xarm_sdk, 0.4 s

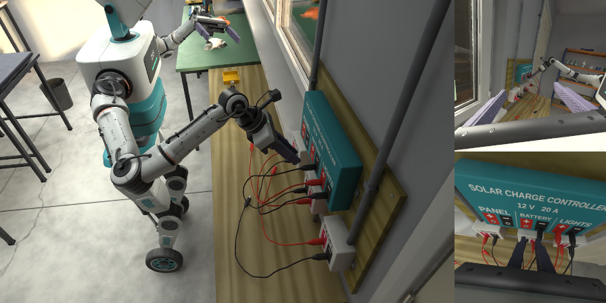R 594 -400 335, 63 4 -78, 6 -100 0, 25. L 396 176 457, 38 -92 -7, -87 -38 32, 128. Base. Camera 446 -1023 948, -5 73 -68, 100 0 -7
right.set_servo_cartesian([594.2, -399.7, 335.5, -179.9, -38.9, 3.4])
right.set_gripper_position(166)
left.set_servo_cartesian([396.0, 176.1, 456.7, 102.6, -71.1, 10.4])
left.set_gripper_position(850)
base.move(0.0, 0.0, 0.0)

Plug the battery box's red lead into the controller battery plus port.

right.set_servo_cartesian([553.9, -323.4, 288.5, -180.0, -38.5, 17.0])
right.set_gripper_position(211)
left.set_servo_cartesian([396.2, 176.0, 456.6, 102.6, -71.0, 10.4])
